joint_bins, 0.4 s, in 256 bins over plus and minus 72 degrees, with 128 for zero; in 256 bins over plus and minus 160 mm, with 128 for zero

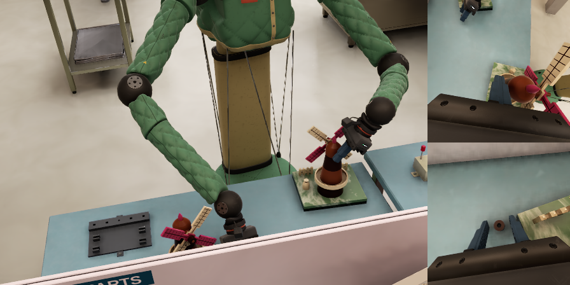R joints 67 41 -97 68 -129 30 45, 1012 -360 18, 63 8 -78, 13 -99 1, 45. L joints 48 23 -45 87 -102 87 -55, 836 13 213, -10 -58 -81, -98 17 0, 0. Torso joints 839. Base. Camera 1935 -626 1269, -77 16 -61, 27 96 -8

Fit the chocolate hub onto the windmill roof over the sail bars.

128 128 128 128 128 128 128 43 128 128 128 128 128 128 128 0 128 128 128 128
